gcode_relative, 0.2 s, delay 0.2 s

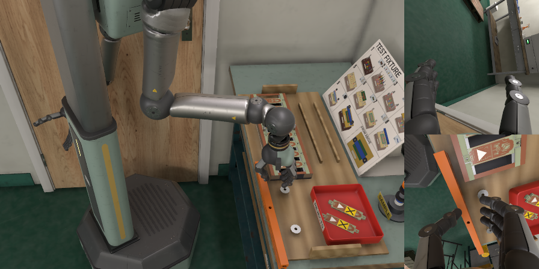R 276 -494 871, 8 -7 -99, 78 -62 11, 34, tips 0 -28 144, 23 24 146, 0 24 146, -23 24 146. L -218 254 655, -87 -17 -47, -50 39 77, 126, tips 0 76 145, 23 -74 147, 0 -74 147, -23 -74 147. Base. Camera -353 -1021 1845, 39 58 -71, 85 -53 3

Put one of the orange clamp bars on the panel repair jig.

T1 G91 G1 X-17.7 Y-15.7 Z-11.1 A0.3 B-0.2 C3.7 S35.8
T2 G91 G1 X-0.3 Y-0.3 Z0.0
